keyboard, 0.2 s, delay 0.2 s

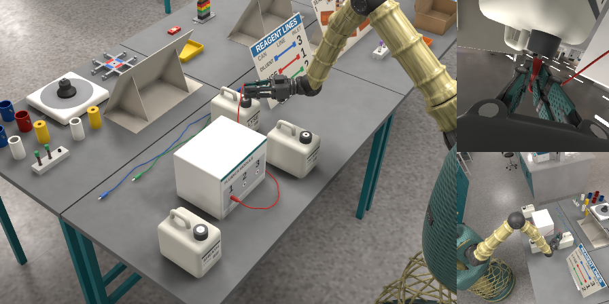R 72 1188 1649, -100 5 -7, 7 1 -100, 13. Base. Camera 1396, 0 67 74, 100 0 0

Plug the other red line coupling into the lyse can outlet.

> f4 x13
